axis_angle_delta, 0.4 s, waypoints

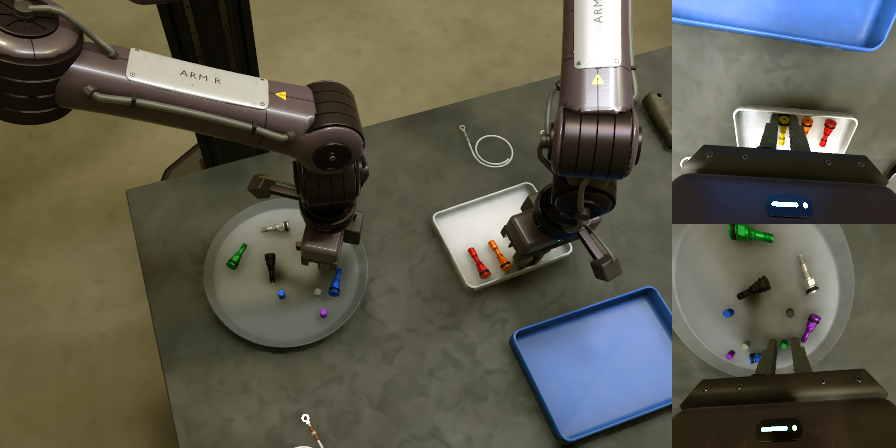R 465 54 22, 0 0 -100, -86 50 0, 20. L 556 326 21, -5 0 -100, 4 -100 0, 15. Base. Camera 837 -70 824, -45 17 -88, 32 95 1

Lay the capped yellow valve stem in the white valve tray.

right position: 0.0 0.0 -0.2; rotation: 0.87 -0.43 0.25 0.1; gripper: 0.0
left position: -0.1 -0.1 -0.1; gripper: 3.0
base: 0.0 0.0 0.0
